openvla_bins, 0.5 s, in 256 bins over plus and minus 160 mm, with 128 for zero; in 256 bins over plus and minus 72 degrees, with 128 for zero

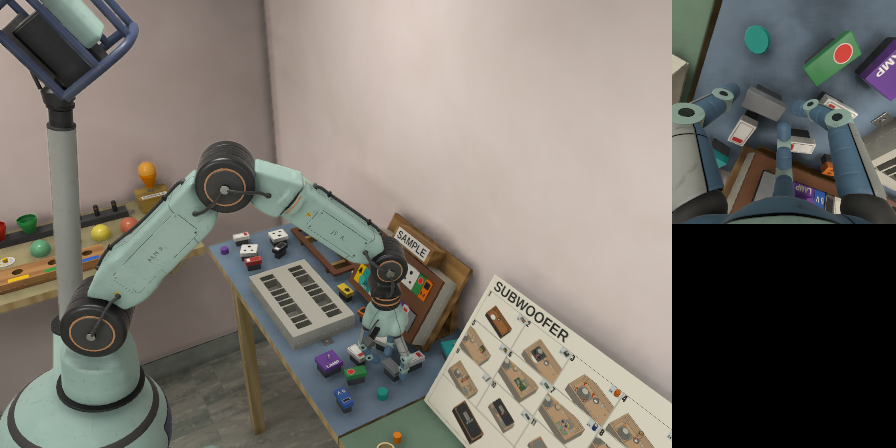R 104 286 1275, 2 86 51, -57 -41 71, 49, tips 0 -62 147, 15 9 147, -15 9 147. Base. Camera 1735, -2 -86 -51

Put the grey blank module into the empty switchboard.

128 128 128 128 128 128 31 128 147 127 118 121 125 138 121 125 128 128 128
